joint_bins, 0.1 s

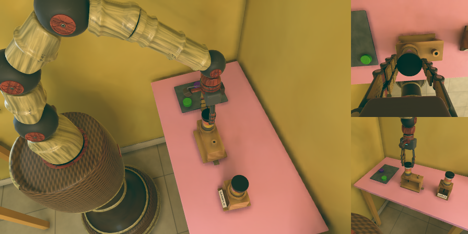R joints 9 17 27 90 0 46 0, 605 -86 204, -1 0 -100, -14 -99 0, 55. Torso joints 264. Base. Camera 369 -556 1035, 11 52 -85, 93 -34 -9

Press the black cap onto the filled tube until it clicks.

128 128 128 128 128 128 128 90 128 128 128 128
